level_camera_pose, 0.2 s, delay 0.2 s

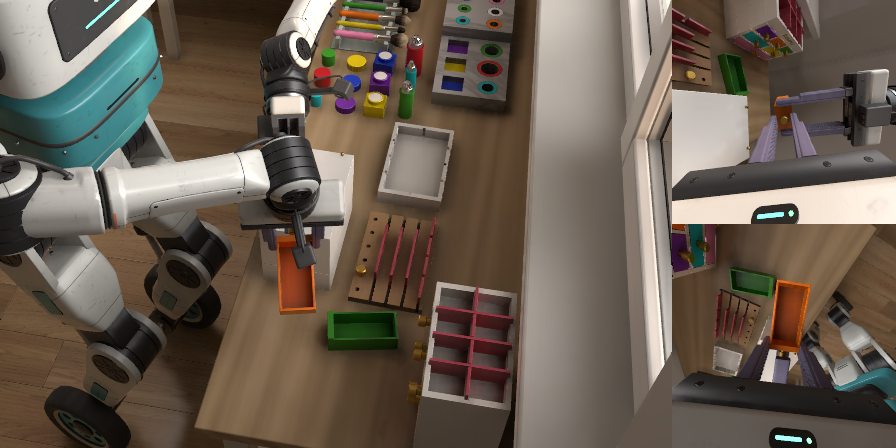R -56 909 744, -2 93 37, -100 0 -6, 49. L -58 900 768, 6 43 -90, 3 -90 -43, 25. Base. Camera 1090, 0 76 65, 100 0 0
R486727436498593537400500494049 L485725442506543410503410457025 B500500500

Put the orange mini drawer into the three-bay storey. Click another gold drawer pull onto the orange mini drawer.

R485727437498593536400501491039 L488724450506550414501413450025
